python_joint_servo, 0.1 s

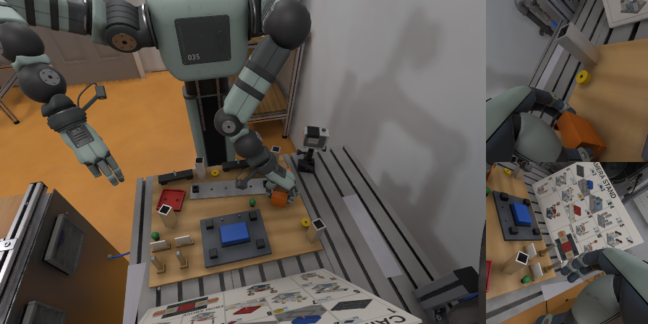R joints 157 62 24 126 39 -4 -63, 448 -259 216, 0 0 -100, 86 51 0, 55, tips 13 6 105, 20 73 106, 5 73 105, -8 34 55. L joints 109 -9 37 92 69 -5 69, 491 137 48, 1 0 -100, -42 -91 0, 39, tips 12 -13 104, 20 -64 105, 5 -64 105, -9 -36 46. Torso joints 744. Base. Camera 844 -40 635, -65 13 -75, 20 98 0
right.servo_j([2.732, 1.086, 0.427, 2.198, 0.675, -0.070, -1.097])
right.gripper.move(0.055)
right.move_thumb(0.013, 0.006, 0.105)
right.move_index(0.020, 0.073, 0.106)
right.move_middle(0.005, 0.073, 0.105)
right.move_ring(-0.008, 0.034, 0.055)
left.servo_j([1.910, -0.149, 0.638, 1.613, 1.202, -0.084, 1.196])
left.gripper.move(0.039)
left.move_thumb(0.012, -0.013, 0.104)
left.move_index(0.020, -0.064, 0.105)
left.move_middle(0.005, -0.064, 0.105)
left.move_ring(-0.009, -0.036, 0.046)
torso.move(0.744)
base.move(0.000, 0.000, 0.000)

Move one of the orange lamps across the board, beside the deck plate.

right.move_middle(0.005, 0.074, 0.105)
left.servo_j([1.902, -0.149, 0.633, 1.614, 1.199, -0.076, 1.200])
left.gripper.move(0.024)
left.move_thumb(0.013, -0.034, 0.099)
left.move_index(0.019, -0.054, 0.104)
left.move_middle(0.004, -0.054, 0.103)
